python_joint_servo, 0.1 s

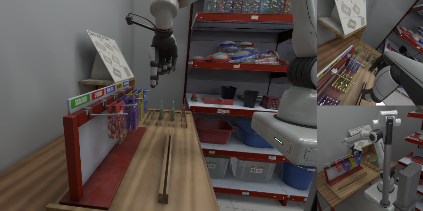R joints -6 14 102 -63 82 90, 606 -77 280, 7 1 -100, -1 -100 -1, 49, tips 21 18 177, 22 115 178, 9 62 106, -14 57 94, -30 55 84. Torso joints 588. Base. Camera 518 644 356, 9 -97 -24, -99 -10 4
arm.servo_j([-0.105, 0.252, 1.787, -1.100, 1.436, 1.579])
arm.gripper.move(0.049)
arm.move_thumb(0.021, 0.018, 0.177)
arm.move_index(0.022, 0.115, 0.178)
arm.move_middle(0.009, 0.062, 0.106)
arm.move_ring(-0.014, 0.057, 0.094)
arm.move_little(-0.030, 0.055, 0.084)
torso.move(0.588)
base.move(0.000, 0.000, 0.000)

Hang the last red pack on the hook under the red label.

arm.servo_j([-0.005, 0.203, 1.863, -1.104, 1.348, 1.563])
arm.move_middle(0.009, 0.062, 0.105)
